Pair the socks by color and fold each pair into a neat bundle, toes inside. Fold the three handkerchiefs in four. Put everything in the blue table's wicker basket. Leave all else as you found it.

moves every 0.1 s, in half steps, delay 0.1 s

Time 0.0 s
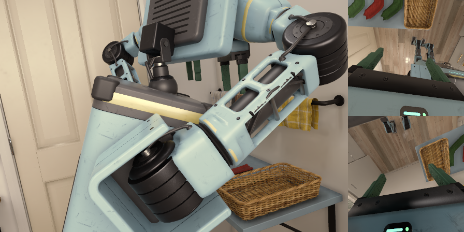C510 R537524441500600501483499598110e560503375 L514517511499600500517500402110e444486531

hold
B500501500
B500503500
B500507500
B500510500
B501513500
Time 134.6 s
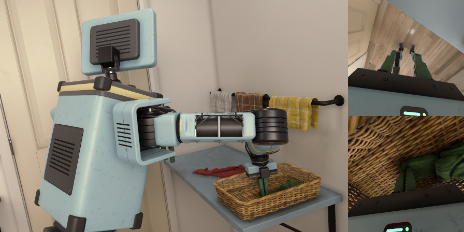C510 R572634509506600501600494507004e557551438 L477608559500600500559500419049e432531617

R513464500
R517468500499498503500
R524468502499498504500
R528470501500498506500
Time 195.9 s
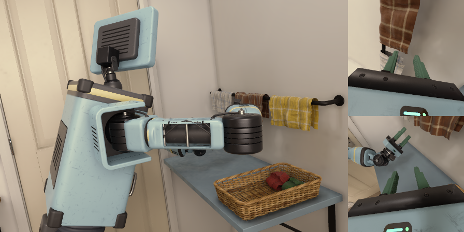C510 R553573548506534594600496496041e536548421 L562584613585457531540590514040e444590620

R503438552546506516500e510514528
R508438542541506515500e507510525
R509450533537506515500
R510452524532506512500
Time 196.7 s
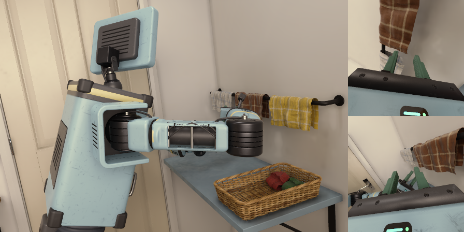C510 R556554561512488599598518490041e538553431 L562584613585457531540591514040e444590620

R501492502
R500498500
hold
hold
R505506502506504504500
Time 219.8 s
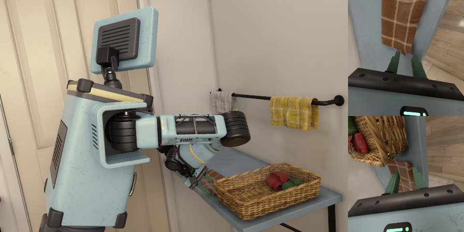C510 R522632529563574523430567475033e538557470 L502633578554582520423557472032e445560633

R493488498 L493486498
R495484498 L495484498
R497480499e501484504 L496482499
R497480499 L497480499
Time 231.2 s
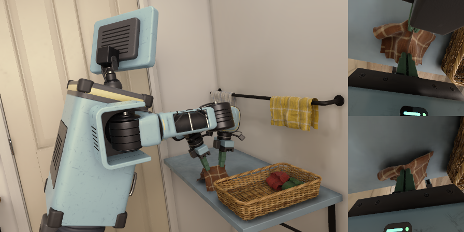C510 R538619560480598493534500406002e532547491 L520619554526596509534500406002e463571613

R500450500e502470495 L500448500
R500450500 L497450499
R500450500 L499450498
R502450499 L500450500
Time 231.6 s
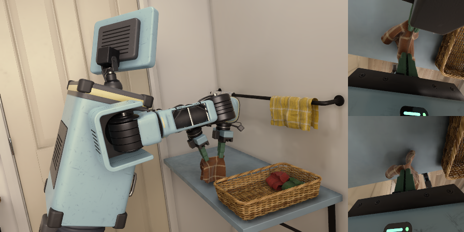C510 R538608560480598493534500406002e532541490 L520608554526596509534500406002e465566613

R502454499 L500454500
R500460500 L500460500
R502468499 L500468500
R503478501 L500478500
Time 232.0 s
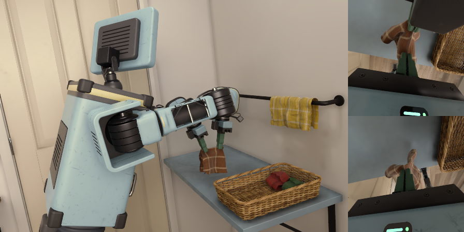C510 R538598560480598493534500406002e532537489 L520598554526596509534500406002e466562613

R501488502 L500490500
hold
hold
hold
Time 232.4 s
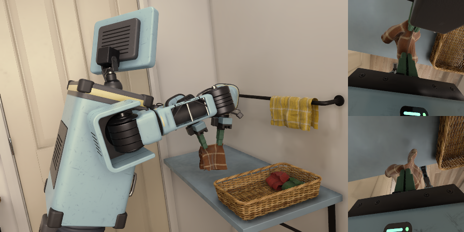C510 R538596560480598493534500406002e532536489 L520596554526596509534500406002e466561613

hold
hold
hold
hold
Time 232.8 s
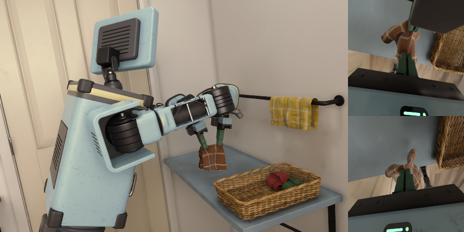C510 R538596560480598493534500406002e532536489 L520596554526596509534500406002e466561613

hold
hold
hold
hold
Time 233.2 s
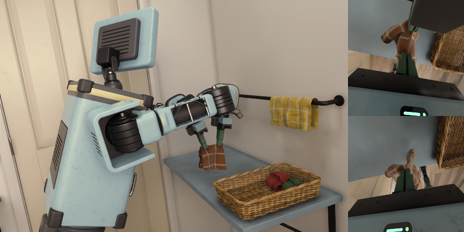C510 R538596560480598493534500406002e532536489 L520596554526596509534500406002e466561613

hold
hold
hold
hold
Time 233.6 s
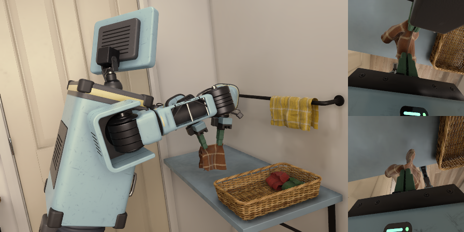C510 R538596560480598493534500406002e532536489 L520596554526596509534500406002e466561613

hold
hold
hold
hold
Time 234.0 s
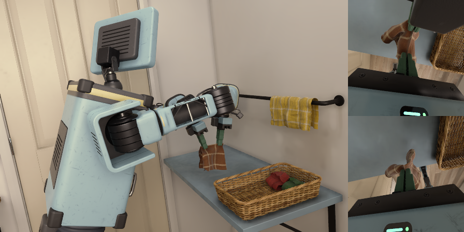C510 R538596560480598493534500406002e532536489 L520596554526596509534500406002e466561613

hold
hold
hold
R500508500507500502500 L498506501505500502500e505486496
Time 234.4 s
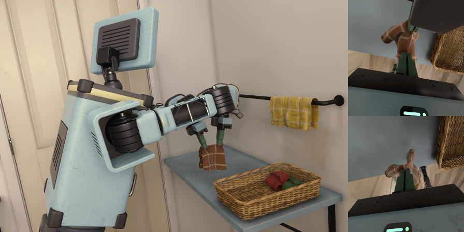C510 R538596560480598493534500406002e532536489 L520596554526596509534500406002e466561613

R501516502512500504500 L498514501512500504500e511476490
R501522502517500507500 L500522500517500507500e516470484
R501528504522500507500 L498528501520500508500e520468478
R501528504523500507500 L496528501522500509500e522466473
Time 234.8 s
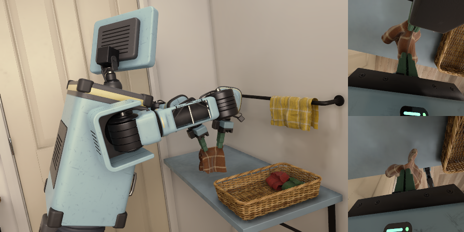C510 R538601561476597505534513407002e535540483 L520601555522595521534513407002e470555610

R501528504523500507500 L496528501522500509500e523466469
R501524504522500507500 L496526501520500508500e521468469
R501524504519500506500e510522469 L496524501518500509500e517482471
R503518503517500505500e507516477 L496518501515500507500e514490474
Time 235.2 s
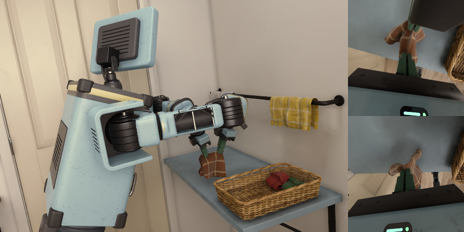C510 R538607561471594520533529410002e538546476 L520607555516592536533529410002e474549603

R503510503512500504500 L496512499510500505500e510490480
R503506501 L496506499505500502500e505494490
Le501498497
L497500499
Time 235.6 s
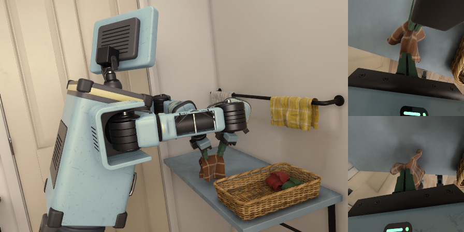C510 R538608562468592524532534412002e538548474 L519608556515590541532534412002e475547601

hold
hold
hold
hold
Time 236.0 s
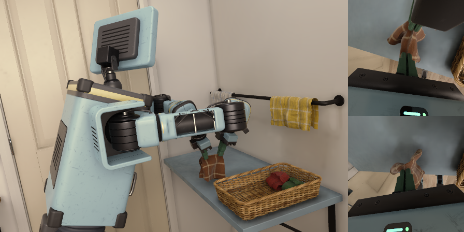C510 R538608562468592524532534412002e538548474 L519608556515590541532534412002e476547601

hold
hold
B501497499
B501491498
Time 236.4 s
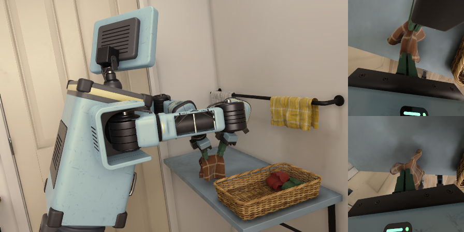C510 R538608561468592524532534412002e538548473 L520608555515590540532534412002e476547600

B502485496
B503479494
B504474492
B505470491
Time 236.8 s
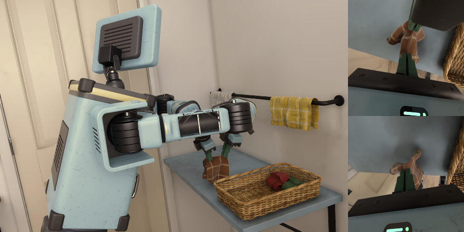C510 R544608552469592525531534411002e543548464 L526608546516590540531534411002e483547592

B506467490
B506466490
B505466490
R503498501 B505466490
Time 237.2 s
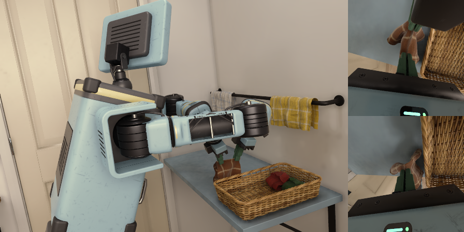C510 R555608536470592526528534410002e551548448 L536608531517590540528534410002e494547578

B505468491
B504471492
B504475493
B503480494
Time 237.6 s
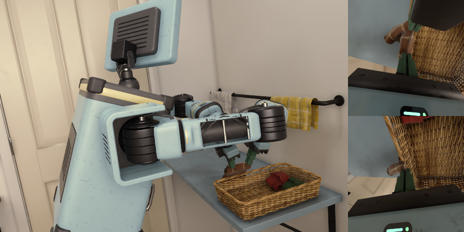C510 R563608522470592527526535410002e557548434 L544608517518590540526535410002e504547565

B502485495
B502491497
hold
hold
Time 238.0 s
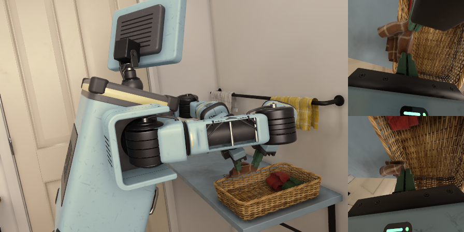C510 R566608516470592527525535410002e559548429 L547608512518590539525535409002e507547561

hold
hold
hold
hold
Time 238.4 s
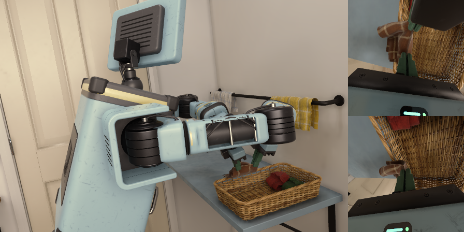C510 R566608517471592527525534409002e559548429 L547608512518590539525534409002e507547561

hold
R501506496500498500500 L501506496500498500500
R501512491500496500500 L504512486500496500500
R503518484497496499500 L505520477498494501500
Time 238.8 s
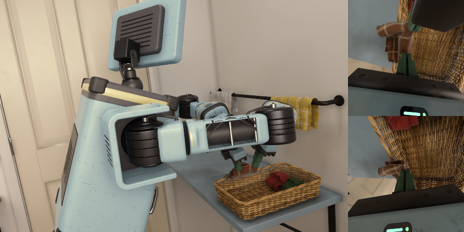C510 R566610516470592526526535410002e559549429 L547610511518590540526535410002e508548559

R504522482497494499500 L506524475497494499500
R504526480499494498500 L506526475497494499500
R504526480499494498500 L506526475498494501500
R505526477497494499500 L506528475496494499500
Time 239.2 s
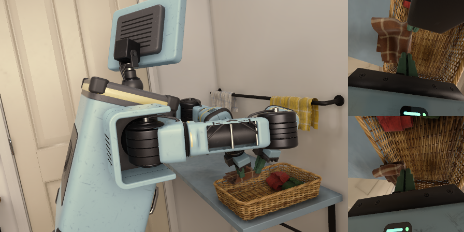C510 R567615512470592524531533411002e559551426 L549615506516591539530533411002e509552554

R505526477496496499500 L506528475
R507528477493498498500 L506528475495498498500
R506528475492500496500 L508528474492500496500
R508528474493500498500e502502493 L509528476492500496500
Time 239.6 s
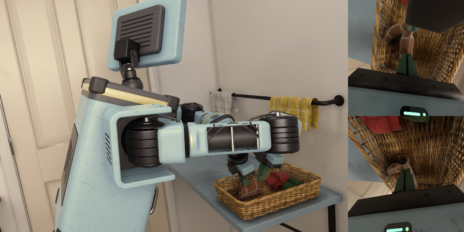C510 R568621506471594519533528410002e559553425 L550621500517592535533529410002e510557549

R509528476493500498500e500500494 L506528475493500498500e501512485
R509528476492500496500 L509528476493500498500
R509526476492500496500 L509526476490500497500
R509528476492500496500 L507528477490500497500
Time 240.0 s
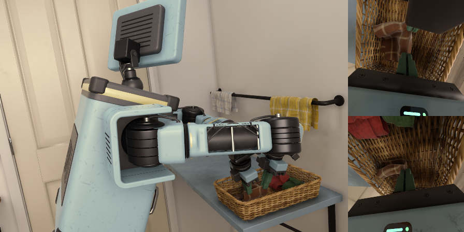C510 R570627501473595514533523408002e559554423 L552628495518594530533523409002e510561546

R507522478492500496500 L507522478492500496500
R507518483493500498500 L507518483495500498500
R504512488496500499500 L504512488495500498500
R502506493497500499500 L502506493
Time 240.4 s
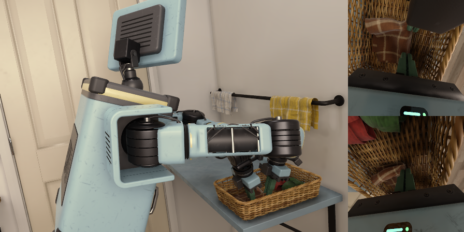C510 R571631497474596509534518408002e559556423 L553632491520595526534518408002e509564544

R501502497
hold
hold
R501500496500500500510 L502500495501502502510
R503498490500500500526 L503498490501502502525
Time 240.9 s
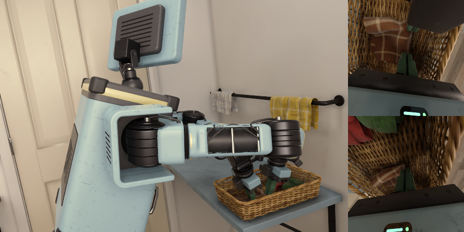C510 R571632496475596509534517407004e559556423 L554632490520595525533518407007e510564544

R506494485 L504494486
R506492485498500501513 L505492483498500501510
R506488485 L506486485497500499500
R504482488497500499500 L506484487497500499500
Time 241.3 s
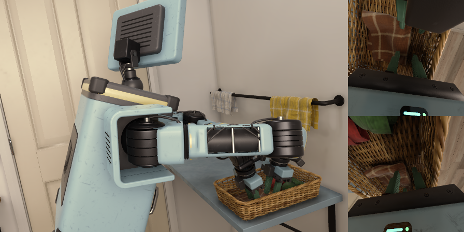C510 R572630493475596508533517407032e560555420 L555630487520595524533517407031e510563541

R503480490497500499500 L503480490497500499500
R502482495496500499500 L501480496497500499500
R502482499e501482504 L501482497497500499500
R501480502497500499500 L501482497496500499503
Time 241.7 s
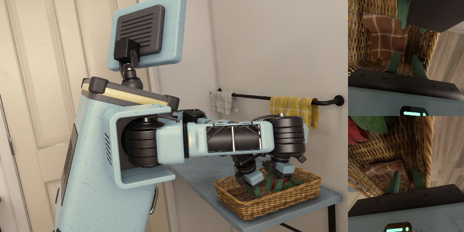C510 R573626492475597506533514407032e560551420 L555626486521595522533515407031e510562542

R502480499 L499480498
R504480499497498499500 L499478498497500499500e502482506
R504480499496500499500 L497480499497500499500
R504478501496500499503 L497480499497500499500
